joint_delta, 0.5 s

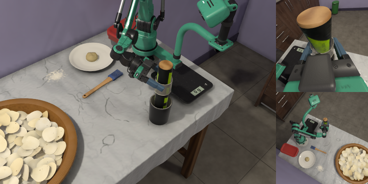R joints -26 12 138 70 89 -90, 177 274 192, -40 85 -34, 91 42 0, 55. Camera 714 710 850, -48 -50 -72, -74 67 4

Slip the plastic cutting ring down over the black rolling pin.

R500735749497500500494
